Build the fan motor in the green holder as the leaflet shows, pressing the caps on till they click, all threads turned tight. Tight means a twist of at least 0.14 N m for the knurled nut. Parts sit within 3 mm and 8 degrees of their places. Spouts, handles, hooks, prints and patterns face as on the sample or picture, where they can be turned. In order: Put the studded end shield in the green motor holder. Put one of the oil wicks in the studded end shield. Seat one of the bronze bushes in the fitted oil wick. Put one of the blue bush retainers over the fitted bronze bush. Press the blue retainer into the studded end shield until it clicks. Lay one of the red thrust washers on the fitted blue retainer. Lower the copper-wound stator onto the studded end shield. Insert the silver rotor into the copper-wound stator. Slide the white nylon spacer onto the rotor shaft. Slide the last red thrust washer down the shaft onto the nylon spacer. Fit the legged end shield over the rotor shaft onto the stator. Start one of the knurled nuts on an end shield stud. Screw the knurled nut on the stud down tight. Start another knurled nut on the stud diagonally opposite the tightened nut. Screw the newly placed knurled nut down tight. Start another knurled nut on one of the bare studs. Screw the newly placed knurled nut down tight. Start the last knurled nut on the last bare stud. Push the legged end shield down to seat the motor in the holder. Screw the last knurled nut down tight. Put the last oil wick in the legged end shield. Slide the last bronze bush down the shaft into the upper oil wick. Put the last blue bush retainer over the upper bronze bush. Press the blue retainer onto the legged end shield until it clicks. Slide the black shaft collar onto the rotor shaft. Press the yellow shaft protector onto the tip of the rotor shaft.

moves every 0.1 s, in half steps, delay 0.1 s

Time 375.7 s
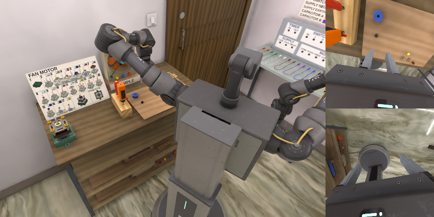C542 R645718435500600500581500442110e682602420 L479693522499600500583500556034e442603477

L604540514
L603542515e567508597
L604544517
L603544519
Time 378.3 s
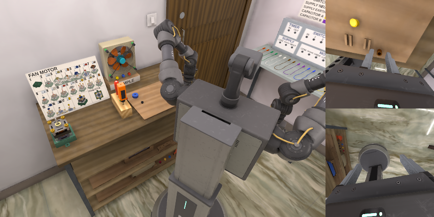C542 R645718435500600500581500442110e683602420 L547732536500600500583500556034e506616531

L499502498
hold
L500500500500500500473
hold
hold
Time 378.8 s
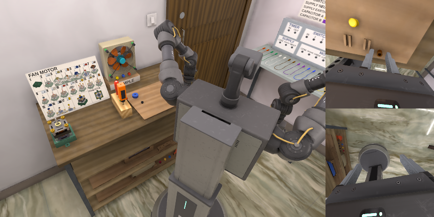C542 R645718435500600500581500442110e683602420 L547733536500600500583500556034e506616531

hold
hold
hold
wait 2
L497490499
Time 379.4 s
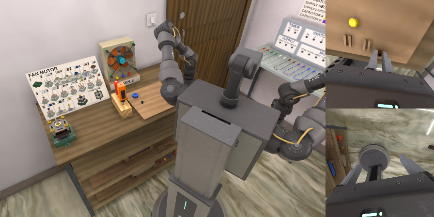C542 R645718435500600500581500442110e683602420 L547733536500600500583500556014e506616531

L490478498
L469468495
L445462496
L420460494
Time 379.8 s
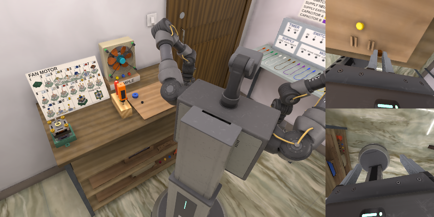C542 R645718435500600500581500442110e683602420 L543728536500600500583500556014e502614530

L401462492
L390468493
L388470494
L387472497
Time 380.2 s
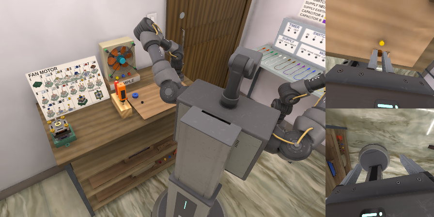C542 R645718435500600500581500442110e683602420 L522721535501600500583499556014e480611522

L387474497
L386476498
L386478499
L385478502e438492426
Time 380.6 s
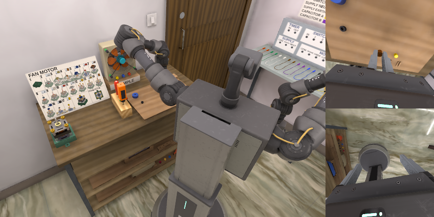C542 R645718435500600500581500442110e683602420 L496715534501600500583499556014e451616503

L384478503
L382476504
L384476503
L382478504
